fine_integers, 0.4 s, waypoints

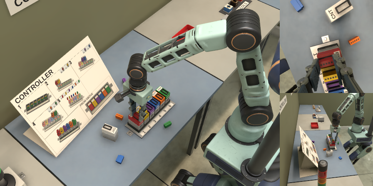R 390 221 112, 1 0 -100, 100 0 1, 30. Base. Camera -85 769 1167, 40 -47 -79, -76 -65 0
38954,22059,11232,22158,22128,122,3040,0,0,0

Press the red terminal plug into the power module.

38949,22056,11430,22256,22211,128,4261,-17,-11,0
